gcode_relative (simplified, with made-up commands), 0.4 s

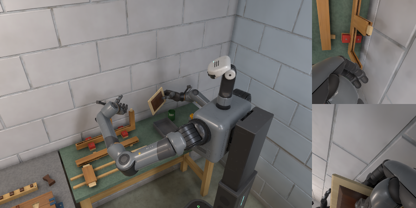R 544 -97 292, 4 99 10, 100 -3 -4, 6, tips 17 35 123, 24 57 125, 6 57 124, -14 58 120. L 652 158 331, 51 -85 9, -9 6 99, 49, tips 16 -14 124, 27 -80 125, 6 -80 125, -16 -80 121. Base. Camera -375 874 1180, 58 -58 -58, -71 -71 0

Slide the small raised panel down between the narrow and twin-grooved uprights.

T1 G91 G1 X-1.4 Y14.6 Z5.0 A0.0 B-1.8 C0.9 S0.0
T2 G91 G1 X-15.0 Y-28.0 Z12.1 A12.1 B-7.0 C-10.1 S49.4
